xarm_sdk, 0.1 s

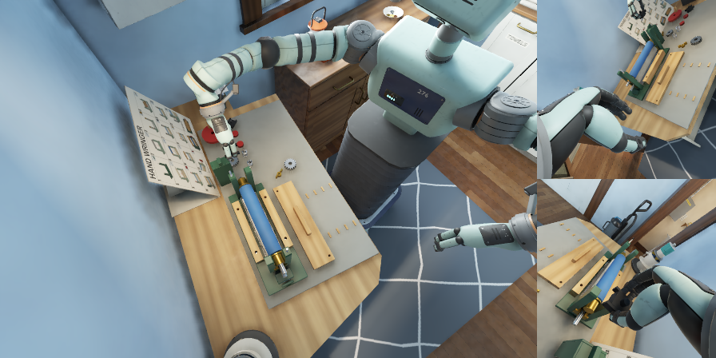R 626 -244 264, 1 1 -100, 41 91 1, 27, tips 13 19 104, 18 59 105, 3 60 105. L 451 312 316, 0 0 -100, -76 65 0, 41, tips 13 -12 105, 18 -66 106, 3 -65 105. Base. Camera 798 158 875, -27 -37 -89, -73 68 -6
right.set_servo_cartesian([626.2, -244.4, 263.7, 179.5, 0.3, 155.9])
right.set_gripper_position(290)
right.move_thumb(13.0, 19.4, 104.3)
right.move_index(18.2, 59.2, 105.0)
right.move_middle(2.8, 59.6, 104.7)
left.set_servo_cartesian([451.2, 311.9, 315.6, -179.9, 0.2, -130.5])
left.set_gripper_position(428)
left.move_thumb(12.7, -12.4, 104.8)
left.move_index(17.7, -65.8, 105.7)
left.move_middle(3.2, -65.4, 105.4)
base.move(0.0, 0.0, 0.0)

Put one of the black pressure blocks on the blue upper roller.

right.set_servo_cartesian([637.8, -211.2, 241.3, 179.2, 0.7, 159.4])
right.set_gripper_position(133)
right.move_thumb(15.4, 47.3, 94.0)
right.move_index(16.6, 39.8, 98.9)
right.move_middle(3.2, 49.2, 101.0)
left.set_servo_cartesian([451.0, 312.5, 315.6, -179.8, 0.2, -130.5])
left.set_gripper_position(432)
left.move_thumb(13.1, -12.2, 104.8)
left.move_index(17.7, -66.5, 105.7)
left.move_middle(3.2, -65.3, 105.4)
base.move(0.0, -0.1, 0.0)
